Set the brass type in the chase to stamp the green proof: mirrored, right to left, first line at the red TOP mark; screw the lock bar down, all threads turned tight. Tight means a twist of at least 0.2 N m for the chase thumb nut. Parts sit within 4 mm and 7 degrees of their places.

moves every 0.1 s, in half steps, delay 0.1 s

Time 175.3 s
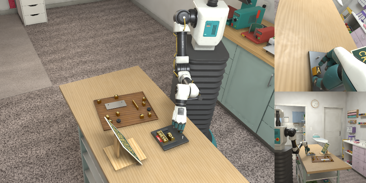C538 R573793540499600500497500400020t515523624i515571625m507543574r490540566l478539560e587759641

R502494500498426498500
R502496502500454498500t500504500i500496500
R504496502500478498500
Rt500504500i500496500
Rt500504500i500496500
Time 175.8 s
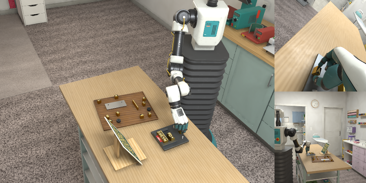C538 R574793539500600500543500410015t515526624i515568625m507543574r490540566l478539560e575757638

Ri500496500
Rt500503500i500496500
Rt500503500i500495500
Rt500503500i499500500
Rt500504499i501495499
Rt501514496i503485495m500500498r500501498l501501498
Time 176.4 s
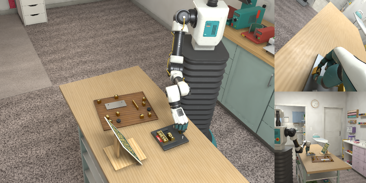C538 R574793539501600500543499410009t515530624i515564626m507544574r490540566l478539560e575757637

Rt502524491i504475490m500500497r500500497
Rt502526489i504473488m500500497l501500497
R500494504t502527489m500500497r500500497l501500497
R502486504i505473489m500500497r500500497
R502474502t504525490i500473488m500500497r500500497l500500498
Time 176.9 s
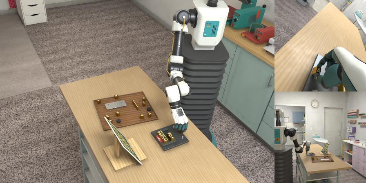C538 R573793540501600500543500410006t514532623i520562625m507544571r490540563l479539557e575757638

R500460500500506502500t508524491m500500497r500500497l500500498
R494454502500516502500
R488466505500534500500t508525490m500500497r500501497l500501498
R482480505500550500500
R480488504502560500500m500500497r500501498l500501498
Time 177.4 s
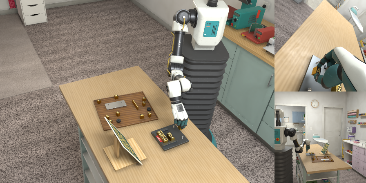C538 R572785540500600500531500405006t515532624i518562625m507544566r490540559l479540554e576757638

R478488502500566500500
R476492504500570500500
R476492504500570500500m500501499r500501499l500501499
R476492504500568502500
R476492504500570502500
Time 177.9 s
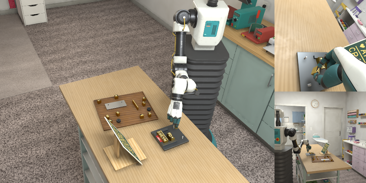C538 R566783540501600500474500404006t516532624i517562625m507544563r490541557l478541552e583758639

R476492504502570502500r499501499
R476490504502570502500
R476490504500566500500
R478492504500560500500
R484492503500548502500
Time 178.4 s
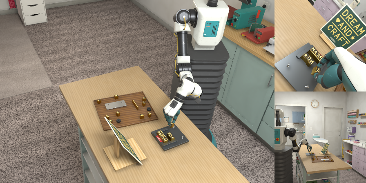C538 R559782541501600500423500436007t517532624i517562625m507545563r490542556l478542551e588754634

R490494503500532502500
hold
R500496502502504500500
hold
R502496502500500500500
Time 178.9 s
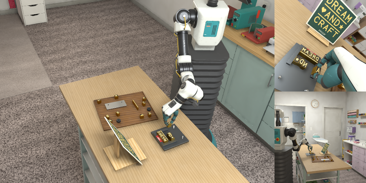C538 R556782541500600500410500457007t517532624i517562625m507545563r490542556l478542551e589751630

hold
R500500498
R495508488498500502500
R493518484t505526489r500501500
R493526486498500502500
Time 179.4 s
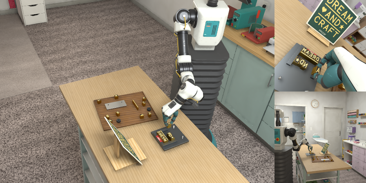C538 R556783540500600500410500457007t517532624i517562625m507545563r490542556l478542551e588751629

R496530494
R500534498
R502530500
R502518498
R500506496
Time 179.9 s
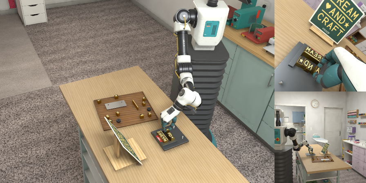C538 R554791537499600499410499457007t519532624i517563625m507545563r490543556l478542551e587750628

R501500492
R503496490t501525490
R504496494
R504496498
R504496500
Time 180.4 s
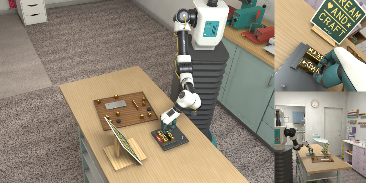C538 R554793535499600499410499457007t518532624i517563625m507545563r490543556l478542551e587749627

hold
hold
Rt503519493i502479492
Rt501507498i500493498
Rt500499500i500501500
Rt500497500i500503500
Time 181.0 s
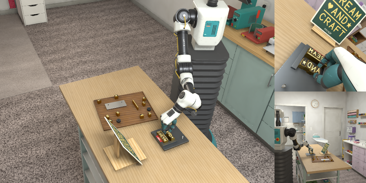C538 R554793535499600499410499457008t517531624i517563626m507545563r490543556l478542551e587749626

Rt501496500i501503500
hold
Ri500502500
R500484502i500502500
R498470504500498502500t499497500i499504500m500499503r500499502l500499501
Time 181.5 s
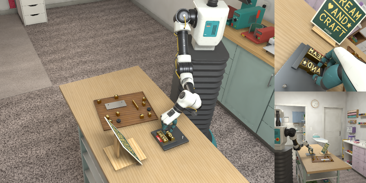C538 R554793535499600499410499457013t518527624i517566625m507545563r490543556l478542551e587749626

R490452507500492500500t498497500i499503500m500499506r500500504l500500503
R479448514500484500500i498501500r500499504l500499504
R454464528500466498500m500500506r500497504l501497504
R435488539502450498500m500500506r500497504l501498505
R439502537502452500500t499500501m500500502r500498504
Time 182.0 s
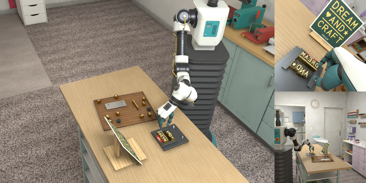C538 R548784539499600499419499442017t516524624i515569626m507544570r490541561l478539555e583752630

R458502525500466500500m499500502r500500502
R481502511500482500500m499500502r500500502l500500502
R496498504
Rr500500502
Rr500501501
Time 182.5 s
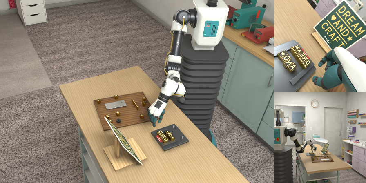C538 R540785543500600500433500426017t515524625i515569626m506543574r490539565l478539559e571756638

hold
hold
hold
R500498502
R500498502
hold
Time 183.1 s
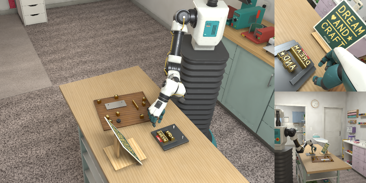C538 R539785543500600500433500426017t515524625i515569626m506543574r490540566l478539560e571756638

hold
B499499496
B494497485
R500496504 B487494470
R499494508 B480491455
B474488442
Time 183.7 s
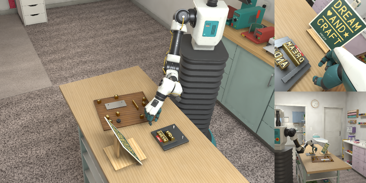C538 R532785548500600500429500429017t515524625i515569626m506543574r490540566l478539560e567756643

B470486433
B468486428
B469487429
R508496495500500500500 B471487433
R506496496 B475488441
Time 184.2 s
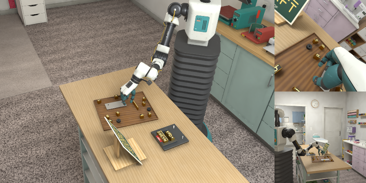C538 R495785593500600500415500448017t515524625i515569626m506543574r490540566l478539560e553756674

B480491453
B486494468
B493496484
hold
hold
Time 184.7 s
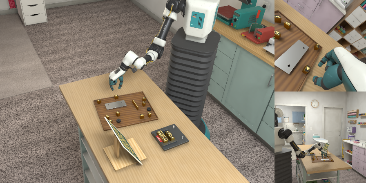C538 R479784623500600499408500462017t515524625i515569626m506543574r490540566l478539560e548756695

hold
hold
hold
R504502498
R507510487
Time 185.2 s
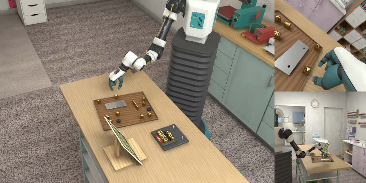C538 R479785622500600500408500462017t515524625i515569626m506543574r490540566l478539560e547756695

R508524477
R508532475
R507536483
R505530492
R504520500
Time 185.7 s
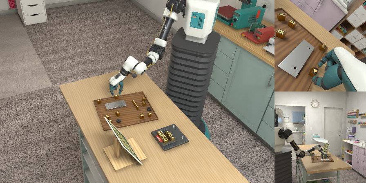C538 R480792618500600500408500462017t515524625i515569626m506543574r490540566l478539560e549755692

R502512502
hold
hold
hold
Rt500506500i500495500
hold
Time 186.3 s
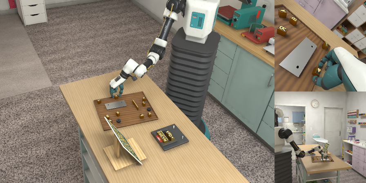C538 R480796617500600500408500462017t515524625i515569626m506543574r490540566l478539560e550756692

Rt500506500i500494500
Rt500505500i500494500
Ri500499500
Rt500511497i501489497m500500499r500500499l501500499
Rt502521492i503479492m500500497r500500497l501500497
Rt503528488i505472488
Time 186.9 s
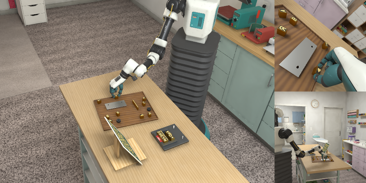C538 R480796617500600500408500462008t515531625i515564626m506543574r490540566l478539560e550756692

Ri505472488m500500497r500500497
Rt503528489i505471488m500500497r500500497l501500497
Rm500500497
Ri504471487m500500497r500500497
Rm500500497r500501497l500500498
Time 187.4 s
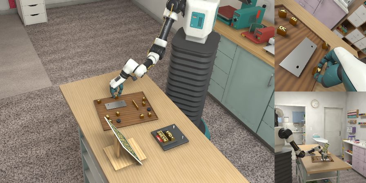C538 R480796617500600500408500462006t515533624i518563626m506544569r490540561l479539555e550756692

hold
Rt505528488i505472488m500500497r500501497l500501498
hold
R504494500m500500497r500501498
Rm500501498l500501499
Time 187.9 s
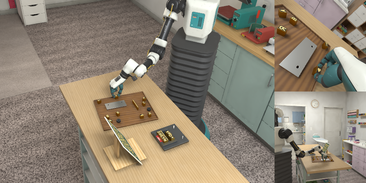C538 R480796617500600500408500462006t515532624i517563626m506544565r490541557l479540552e550756692

hold
Rm500501499r499501499
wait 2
R502486502
R502474502
R502454500
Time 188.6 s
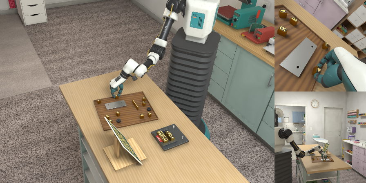C538 R480795617500600500408500462006t515533624i517563626m506545563r490542556l478541551e550756692

R506438500500504500500
R518436495500514500500t506528489r500501500l500501499
R535450489500526500500
R553470480500540500500
R562484475500548500500
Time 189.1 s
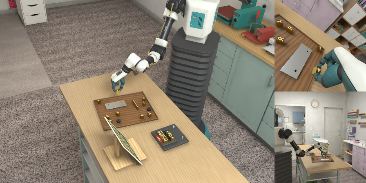C538 R483783616500600500404500471006t516532624i517563626m506545563r490543556l478542551e552754688

R553494480502540500500
R535496487502526500500
R516496497500514500500
R506496500
hold
